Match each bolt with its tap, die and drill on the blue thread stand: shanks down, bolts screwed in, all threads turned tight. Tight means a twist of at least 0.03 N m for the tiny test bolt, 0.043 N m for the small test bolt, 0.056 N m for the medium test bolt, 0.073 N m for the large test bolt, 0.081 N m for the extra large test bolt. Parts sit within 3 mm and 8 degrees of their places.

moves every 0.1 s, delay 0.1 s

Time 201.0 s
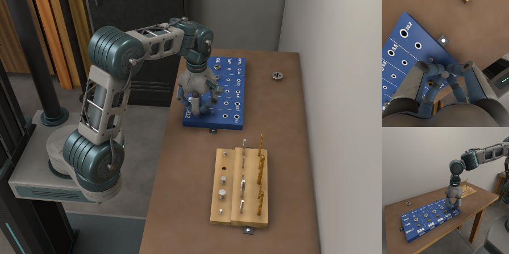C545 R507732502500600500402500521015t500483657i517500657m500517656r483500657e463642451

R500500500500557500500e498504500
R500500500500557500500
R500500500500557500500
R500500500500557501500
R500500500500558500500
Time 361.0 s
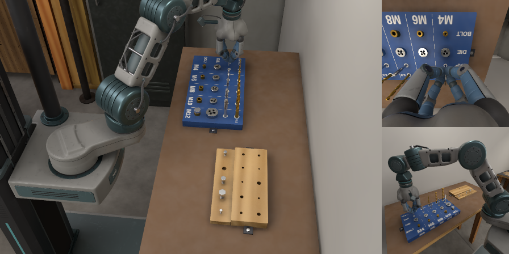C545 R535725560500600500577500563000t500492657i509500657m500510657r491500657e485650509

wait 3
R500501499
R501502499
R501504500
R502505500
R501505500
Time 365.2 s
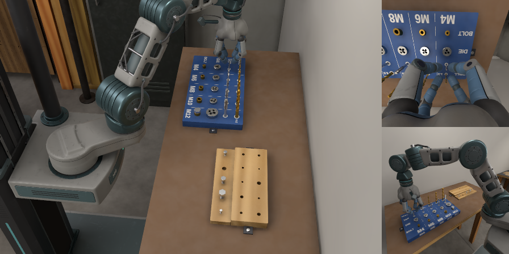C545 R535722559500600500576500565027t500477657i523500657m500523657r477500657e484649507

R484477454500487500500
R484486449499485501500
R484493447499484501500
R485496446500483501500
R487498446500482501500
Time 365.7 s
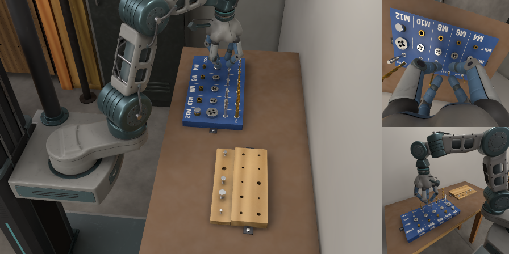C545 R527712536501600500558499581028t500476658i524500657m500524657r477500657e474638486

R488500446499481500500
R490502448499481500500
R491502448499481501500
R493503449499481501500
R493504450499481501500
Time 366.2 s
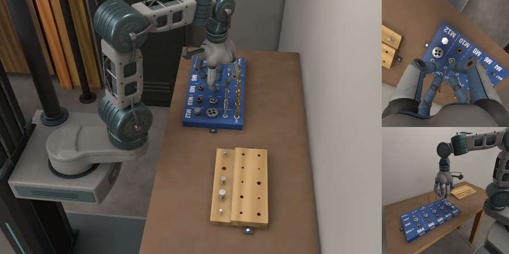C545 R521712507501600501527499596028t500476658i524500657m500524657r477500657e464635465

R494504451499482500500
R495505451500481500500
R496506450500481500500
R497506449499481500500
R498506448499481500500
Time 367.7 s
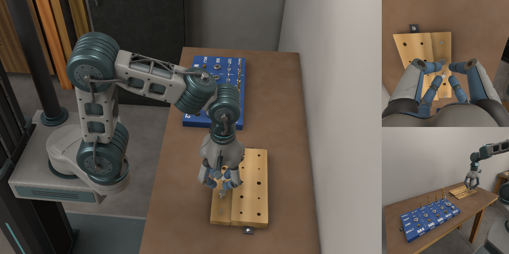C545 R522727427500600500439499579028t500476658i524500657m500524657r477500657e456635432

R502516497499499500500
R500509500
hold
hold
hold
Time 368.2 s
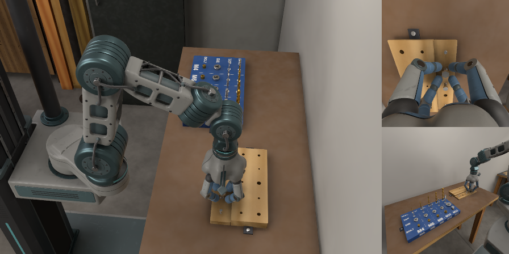C545 R523734424500600500437500578028t500476658i524500657m500524657r477500657e460635431

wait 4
R499499500t500505500i496500500m500495500r504500500
hold
Rt500505500i496500500m500495500r504500500
Rt500506500i496500500m500495500r504500500
Rt500505500i496500500m500495500r504500500
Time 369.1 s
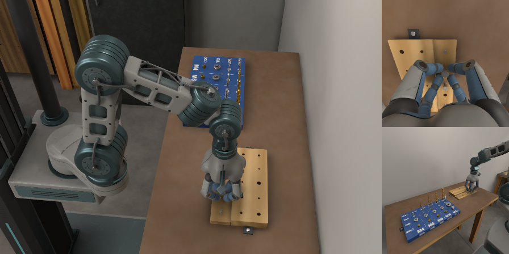C545 R523734424500600500437500578019t500481658i520500657m500519657r480500657e460635431

Rt500506500i496500500m500495500r504500500
Rt500500499i495500500m500500499r499500500
Rt500504498i497500499m500495498r503500499
Rt500507496i493500496m500490495r508500496
Rt500509496i491500494m500487494r512500494
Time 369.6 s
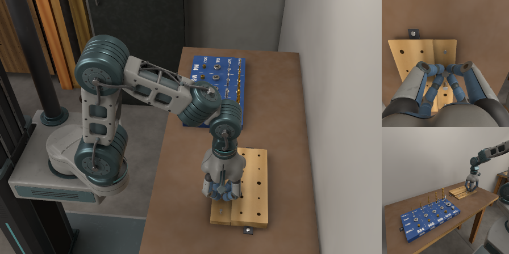C545 R523734424500600500437500578015t500484658i517500658m500518658r482500658e460635431

Rt500507497i493500496m500490495r509500496
Rm500490495
hold
Ri492500497m500489495r509500496
hold
R500499500i492500496
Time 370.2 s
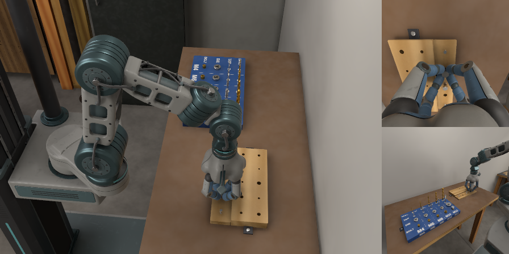C545 R523734424500600500437500578013t500485658i516500657m500517658r483500657e460635431

R500492500t500508496i491500495r510500495
R499484503500499500500m500488494
R498477515500496500500
R496475529500492500500
R494478541500489500500t500508496i490500495m499487493r511500494
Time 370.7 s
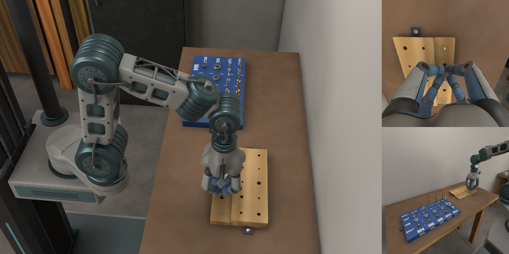C545 R523728427500600500435500576013t500485658i516500657m500517658r483500657e456635432

R492484548500486500500m499486493r512500494
R492488552501484500500
R492491553501483501500
R492492552500483501500
R493493551500482500500
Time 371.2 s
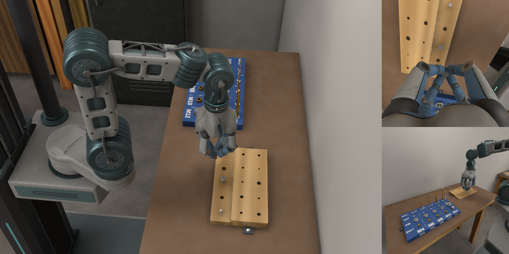C545 R519720452500600500418500557012t500485657i516500657m500516658r483500657e451634437

R493493551501481500500
R492494550501481501500
R492495551500482501500
R493496552500482500500
R492497552501482500500
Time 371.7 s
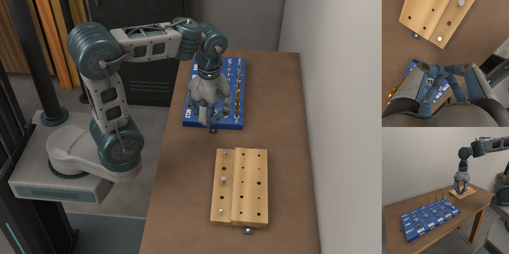C545 R514716479500600499404500527012t500485657i516500657m500516658r483500657e454634443

R492498552501482500500
R492500553501484500500
R492503553500485500500
R493510547500488500500
R494516538501490500500
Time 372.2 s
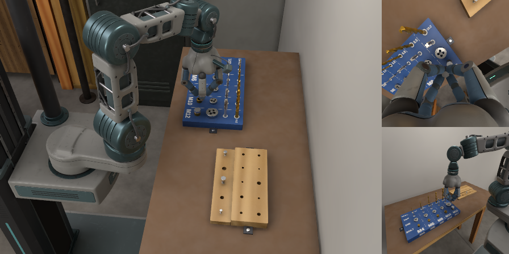C545 R510716507500600499400500496012t500485657i516500657m500516658r483500657e462634456

R496517522501494500500
R499514508
R500509501
hold
hold
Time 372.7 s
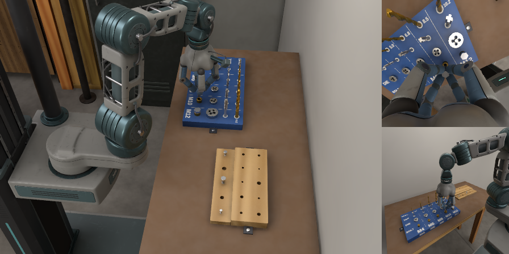C545 R508723518500600500401500486012t500485657i516500657m500516658r483500657e466635464

hold
hold
R500500500500499500500
hold
hold
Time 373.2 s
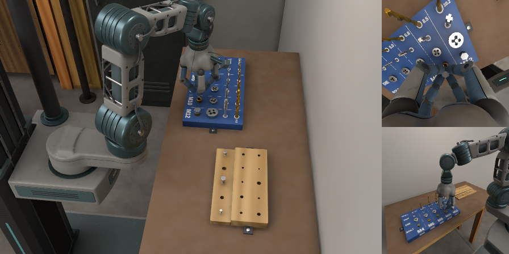C545 R508724518500600500401500486012t500485657i516500657m500516658r483500657e466635464

hold
R500501499
R500503499
R500505500
R501505500500499500500
R501505500500496500500m499487493
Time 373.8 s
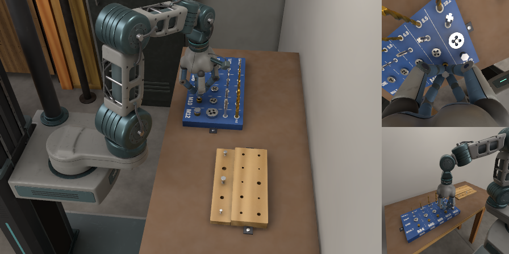C545 R508725517500600500401500485012t500485657i516500657m500516658r483500657e466635464

R500505499500495500500m499487493
R499505500500494500500m499487493
R500505500500494500500m499487493
R500506500500494500500m499487493
R500506500500495500500m499487493
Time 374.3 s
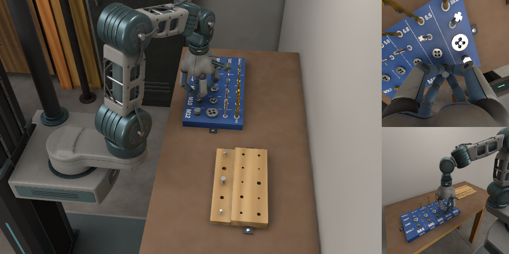C545 R509728517500600500403500475012t500485657i516500657m500516657r483500657e467636465

R500505500500495500500m499487493
R500505500501494500500m499487493
R500505500501494500500m499487494
R499505500500494500500m499487494
R500505500500495500500m498487494
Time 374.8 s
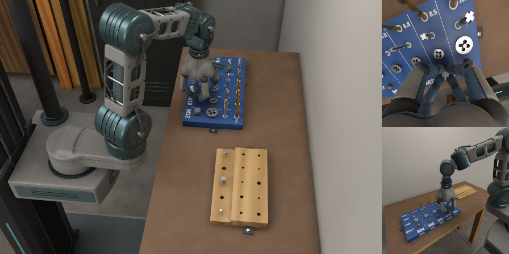C545 R509731517500600500406500467012t500485657i516500657m500516657r483500657e468636465

R500504500500495500500m498486493
Rm498487493
R500500500500502500500m498487493
Rm498487494
Rm498487493
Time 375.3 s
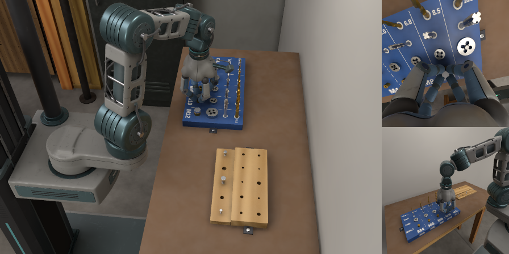C545 R509732517500600500407500462012t500485657i516500657m500516657r484500657e468636466

Rm498487493
Rm498487493
Rm498487493
R499500500500512500500t500510495i487500493m498485492r514500493
R499501500500533500500m498484492
R499501500500548500500m498484492
R499501500500553500500m498484492
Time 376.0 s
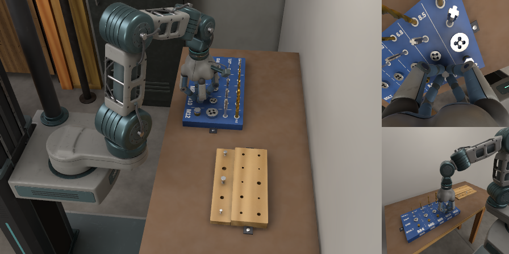C545 R509732517500600500400500493012t500485657i516500657m500516657r484500657e468636466

R500501500500554500500m498484492
R500501500500554501500m498484492
R500501500500554501500m498484492
R500501500500555500500m498484492
R500501500500555500500m498484492
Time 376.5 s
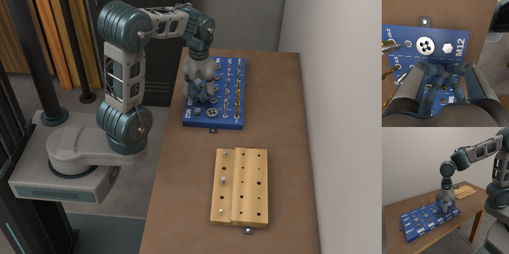C545 R509732517500600500439500579012t500485657i516500657m500516657r484500657e467635467

R500501500500554501500m498484492r514500492
R500501500500554501500m498484492
R500501500500554500500m498484491
R500501500500554500500m498484492
R500501500500554500500i487500493m498484492
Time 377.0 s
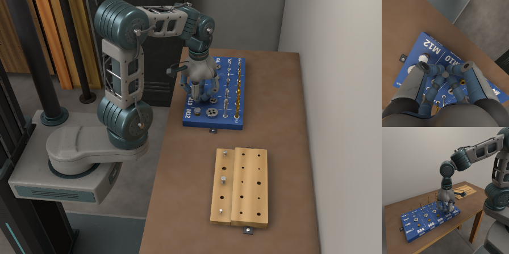C545 R508732517500600500533500594012t500485657i516500657m500516657r484500656e465635469

R500501500500555501500m498484492
R500501500500555501500m498484492r514500493
R500501500500554500500m498484492
R500501500500554500500m498484492
R500501500500554500500m498484492
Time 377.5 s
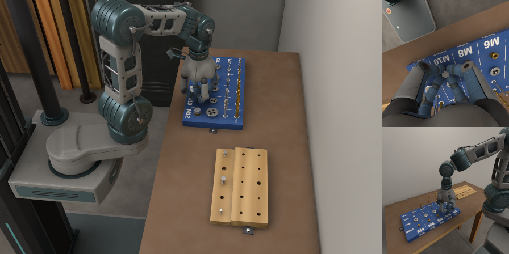C545 R508732517500600500597500523012t500485657i516500657m500516657r484500656e463635472

R500501500500554500500m498484492
R500501500500554500500m498484492
R500501500500555500500m498484492
R500501500500555500500m498484492
R500501499500554500500m498484492
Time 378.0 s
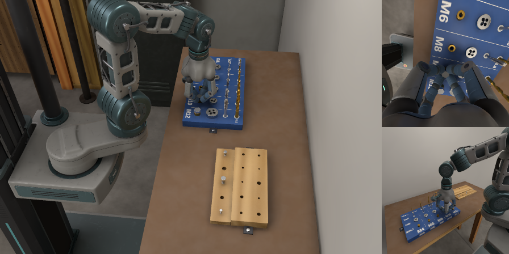C545 R508732518500600500572500431012t500485657i516500657m500516657r484500656e459634476

R500501499500554500500m498484492
R500501499500554500500m498484492
R500501499500554500500m498484492
R500501500500555500500m498484492
R500501500500543501500t500505498i493500497m499492496r507500497
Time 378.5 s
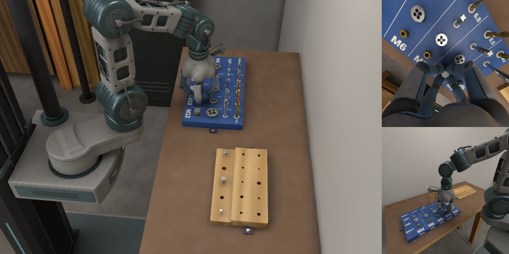C545 R509732518500600500482500402012t500485657i516500657m500516657r484500656e456634480

R500501499500521500500t500499500i501500500m500499500r501500500
Rt500498500i502500500m500502500r498500500
Rt500496500i504500500m500504500r496500500
R500501500t500494500i505500500m500506500r494500500
Rt500494500i506500500r494500500
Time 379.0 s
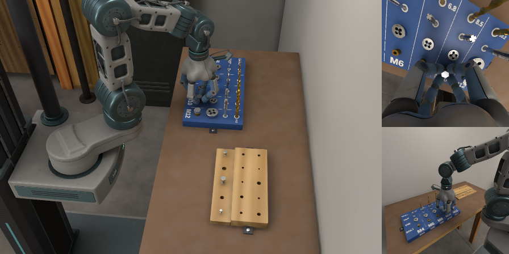C545 R508732517500600500455500411018t500481658i519500657m500519658r481500657e454634482

R500499500500500500500t500497500i503500501m500503500r498500501
hold
R500500500
hold
R500500500500487500500
R500500500500465500500e507500491
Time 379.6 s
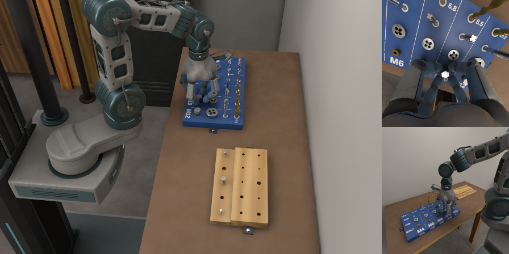C545 R508732517500600500456500410026t500477658i523500658m500523658r477500658e454634482

R500500500500449500500
R500500499500444500500
R500500500500443500500
R500499500500443500500
R500499499500443500500
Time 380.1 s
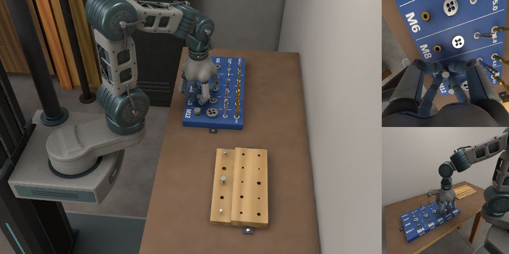C545 R508732518500600500547500412026t500477658i523500658m500523658r478500658e458634478

R500500499500443500500
R500500500500443500500
R500500500500443500500
R500500500500443500500
R500500500500443500500
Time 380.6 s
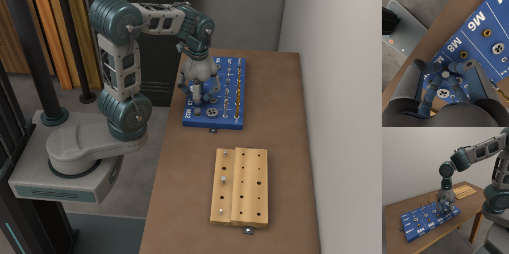C545 R508732517500600500600500496026t500477658i523500658m500523658r478500658e461634473

R500500500500443500500
R500500500500443500500
R500500500500443500500
R500500500500443500500
R500499500500443500500
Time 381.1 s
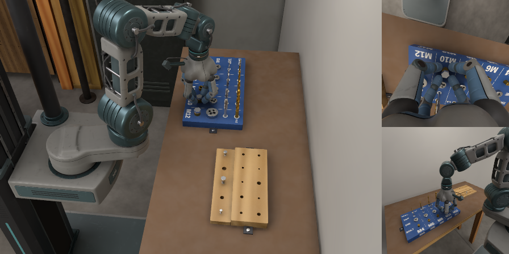C545 R508732517500600500553500585026t500477658i523500658m500523658r478500658e464635470

R500500500500443500500
R500500500500443500500
R500500500500443500500
R500500500500443500500
R500499500500443499500
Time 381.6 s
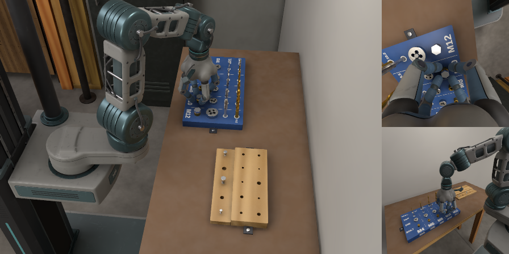C545 R508732517500600500453500588026t500477658i523500658m500523658r478500658e466635468

R500499500500443499500
R500500500500443500500
R500500500500443500500
R500500499500443500500
R500500499500443500500t500505500i494500500m500495500r506500500
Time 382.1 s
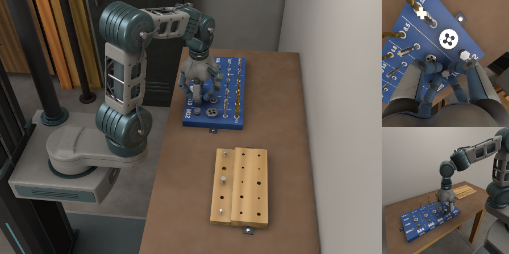C545 R508732518500600500400500504026t500477658i523500658m500523658r478500658e468636467

R500500500500443500500
R500500500500456500500t500506500i494500500m500494500r506500500
R500499500500478500500t500506500i494500500m500494500r506500500
Rt500501500i494500500m500494500r501500500
R500500500t500503499i496500498m500497499r505500498
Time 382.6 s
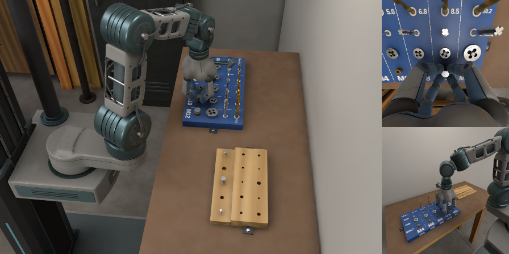C545 R508732517500600500422499437015t500483659i517500659m500517658r483500659e468636466

R500500500501500500500t500506496i490500494m500491495r511500494
Rt500509495i488500493m500489493r514500493
R500500500t500508496
R500500500500513500500
R500500500500535500500
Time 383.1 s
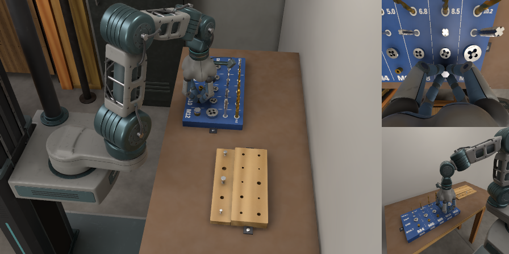C545 R508732517500600500421500438013t500484657i516500658m500516657r484500658e468636466

R500500500500551500500i488500493m500488494r513500493
R500499500500556500500t500508496i486500492m500487493r514500492
R500499500499557500500t500509496i485500492m500485493r516500492
R500500500499557500500t500510495i484500492m500485492r516500491
R500499500500557500500
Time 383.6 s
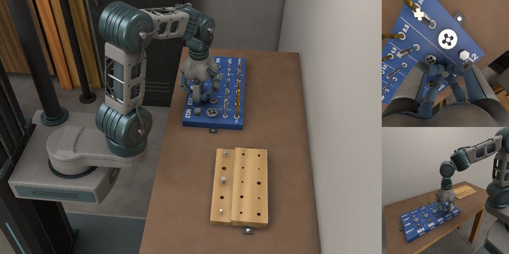C545 R508732517500600500401500516013t500484657i516500657m500516657r484500658e468636467

R500499500500557500500
R500499500500557500500
R499499500500558500500
R499499500500558500500
R500499500500557500500
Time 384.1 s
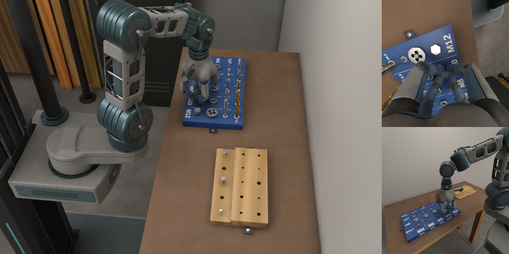C545 R509732517500600500475500597013t500484657i516500658m500516657r484500658e466635468

R500499500500557500500
R500499500500557500500
R499499500501557500500
R499499500501557500500
R500499500500557501500
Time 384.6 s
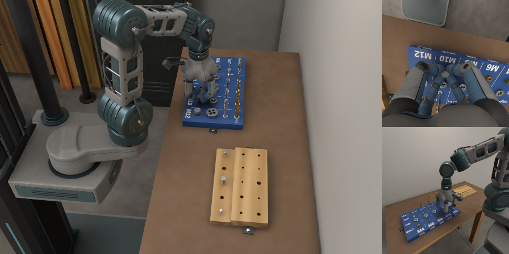C545 R509732517501600500571499570013t500484657i516500658m500516657r484500658e464635471

R500499500500557501500
R499499500500557500500
R499499500500557500500
R500499500500557500500e496500504
R500499500500557500500
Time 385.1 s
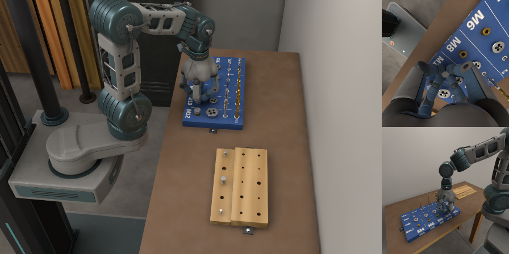C545 R509732517500600500596500473013t500484657i516500658m500516657r484500658e461634474

R500499500500557500500
R500499500500557500500
R500499500500557500500
R500499500500557500500
R500499500500557500500
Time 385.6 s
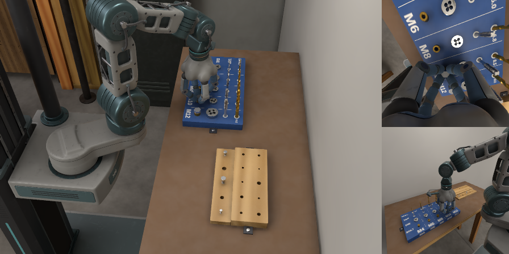C545 R508732517500600500525500403013t500484657i516500658m500516657r484500658e458634478

R500499500500557500500
R500499500500545500500t500505498i492500496m500492496r508500496
R500499500500523500500t500501500i499500500m500499500r499500500
Rt500498500i502500500m500502500r498500500
Rt500496500i504500500m500504500r496500500
